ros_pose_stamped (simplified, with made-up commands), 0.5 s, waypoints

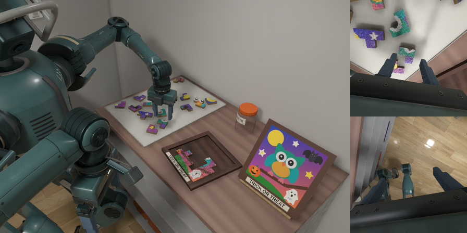R 354 -219 251, 0 0 -100, 0 -100 0, 110. L 338 355 57, 1 -1 -100, 98 -19 1, 55. Base. Camera 566 -532 756, -15 78 -61, 98 20 1
right_pose: {position: {x: 0.3537, y: -0.2192, z: 0.2507}, orientation: {x: -1.000, y: 0.000, z: 0.000, w: 0.001}}
right_gripper: {position: 0.1100}
left_pose: {position: {x: 0.3375, y: 0.3549, z: 0.0566}, orientation: {x: 0.770, y: 0.638, z: 0.001, w: 0.004}}
left_gripper: {position: 0.0547}
base: {forward: 0.0000, left: 0.0000, turn_left: 0.000}

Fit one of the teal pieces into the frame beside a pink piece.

right_pose: {position: {x: 0.3539, y: -0.2192, z: 0.2506}, orientation: {x: -1.000, y: 0.000, z: 0.000, w: 0.001}}
left_pose: {position: {x: 0.3313, y: 0.3598, z: 0.0447}, orientation: {x: 0.766, y: 0.643, z: -0.001, w: 0.002}}
base: {forward: 0.0001, left: 0.0000, turn_left: 0.000}
